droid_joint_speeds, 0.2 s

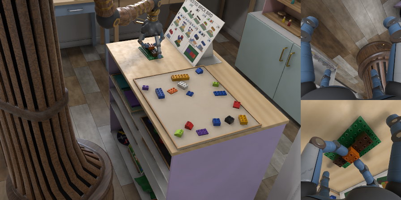R joints -27 26 37 66 -15 -87 31, 711 -182 821, 1 1 -100, 80 -60 0, 29, tips 0 -23 162, 115 0 177, -1 25 162, -119 0 176. L joints -32 24 105 69 -26 -64 85, 429 493 640, 0 0 -100, 85 -53 0, 195, tips 0 110 179, 110 0 179, 0 -110 179, -110 0 179. Torso joints 571. Base. Camera -848 -930 1787, 71 33 -62, 46 -89 5

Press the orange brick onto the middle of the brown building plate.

[0.00, 0.00, 0.00, 0.02, 0.00, -0.02, 0.00, 0.84, 0.000, -0.011, 0.002, 0.000, 0.000, 0.000, 0.000, 0.010, 0.002, 0.000, 0.000, 0.000, 0.00, 0.00, 0.00, 0.00, 0.00, 0.00, 0.00, 0.00, 0.000, 0.000, 0.000, 0.000, 0.000, 0.000, 0.000, 0.000, 0.000, 0.000, 0.000, 0.000, 0.000, 0.000, 0.000, 0.00]
